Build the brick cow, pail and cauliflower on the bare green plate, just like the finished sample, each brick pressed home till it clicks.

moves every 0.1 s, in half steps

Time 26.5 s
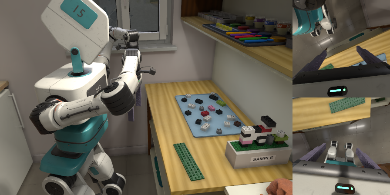C527 R484634471500600500479500402128e477577397 L480626538500600500521500598128e443568602

hold
R496500483
R488500456
R479498430
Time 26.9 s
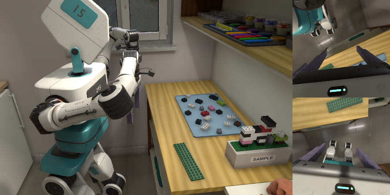C527 R482634465501600500479500402128e476577393 L480626538500600500521500598128e443568602

R474498410
R469500401
R470500399e445514407
R470498399e436514411
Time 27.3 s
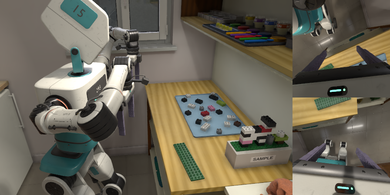C527 R476634443501600501479501402128e466581372 L480626538500600500521500598128e443568602

R470498399e429520416
R470500399
R470498399
R470498399
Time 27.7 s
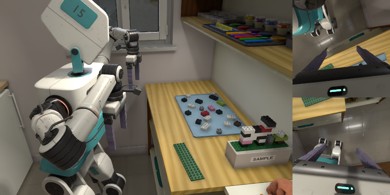C527 R469633420501600501479501402128e448587353 L480626538500600500521500598128e443568602

R472498399
R471498403
R474498408e402526463
R479500423
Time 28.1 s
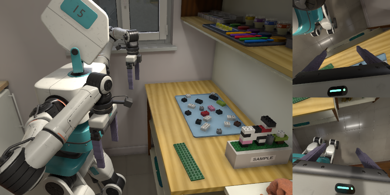C527 R463633399501600501479501402128e426594342 L480626538500600500521500598128e443568602

R484500443
R491498467
R497498487
R500500498
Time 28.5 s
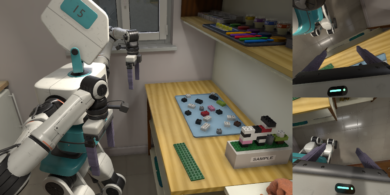C527 R461633393500600500479500402128e417597341 L480626538500600500521500598128e443568602

hold
hold
L510514509
L526534522
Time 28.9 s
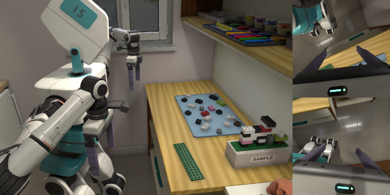C527 R461633393500600500479500402128e418597341 L482628539500600500521500598128e443569603

L543552537500496500500
L557568548500492500500
L562576553500490500500
L561576555500490498500e516578518
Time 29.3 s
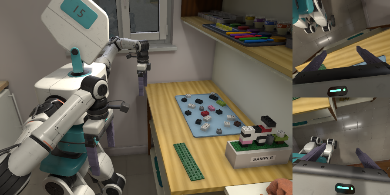C527 R461633393500600500479500402128e418597341 L494643550499600499515501599128e448585608

L562576553502490498500e506542510
L564576554502488498500e501522506
L560574553503488497500e505524503
L557570548501490496500e512538503
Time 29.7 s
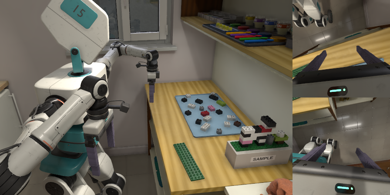C527 R461633393500600500479500402128e418597341 L507660561499600500507500600128e450593610

L543560537500492498500e510534502
L528548523e508520500
L514530511502498498500e504510501
L505512503e502504500
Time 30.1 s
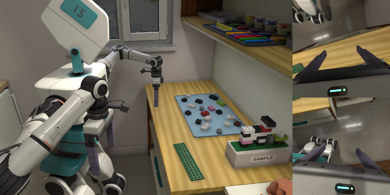C527 R461633393500600500479500402128e418597341 L512670565499600500504500600128e452599610

hold
hold
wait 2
B500500501
B500500506
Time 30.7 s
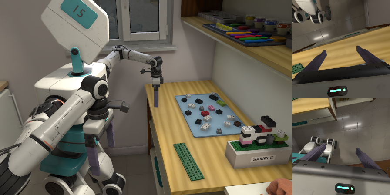C527 R461633393500600500479500402128e418597341 L512670565500600500503500600128e452599610

B500500516
B500500527
L500502502 B500500537
B500500546
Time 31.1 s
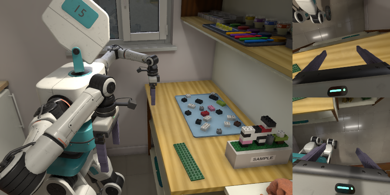C527 R468633398500600500487500401128e428597342 L505670573500600500496500600128e442599613

L499500502 B500500555
R501500503 B500500562
B500500567
L497500501 B500500571
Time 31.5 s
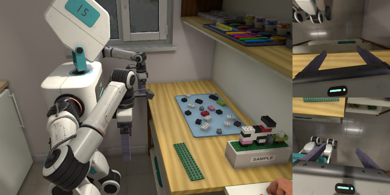C527 R482633411500600500506500400128e454597348 L486670590500600500477500597128e415598617

B500500575
B500500577
B500500576
B500500574
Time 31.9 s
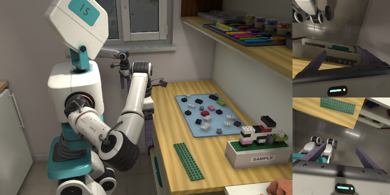C527 R496633430500600500529500404128e484597363 L457670605500600500455500589128e382597614

B500500572
B500500568
B500500561
L500500500 B500500554
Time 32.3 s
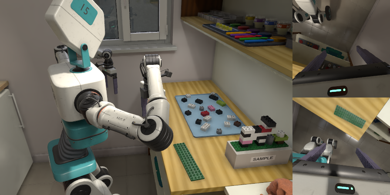C527 R504633450500600500549500413128e507597381 L429670613500600500437500578128e354597606

B500500546
L500500500 B500500537
B500500527
R501500497 L502500499 B500500517
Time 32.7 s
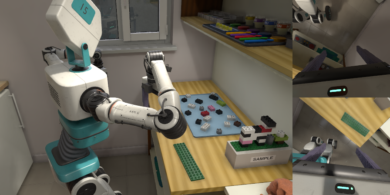C527 R507633461500600500559500419128e517597394 L413670614500600500428500569128e340597599

B501500507
B508500501
B521500499
B535500499
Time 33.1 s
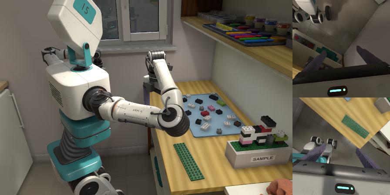C527 R510633464501600500560500420128e521597397 L415669616500600500427500569128e342598601

B547500500
B555500500
B558500500
B556500500
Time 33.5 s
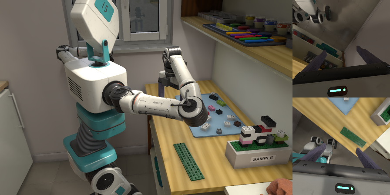C527 R530633479500600500560500420128e540597411 L434670630500600500427500569128e360599615

B550500500
B541500500
B529500500
B514500500
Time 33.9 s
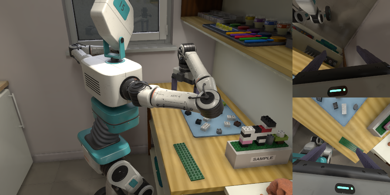C527 R545633490500600500560500420128e555597422 L449670642499600500427500569128e376599626

L499498498 B503500498
B498500493
B498500485
B500500477
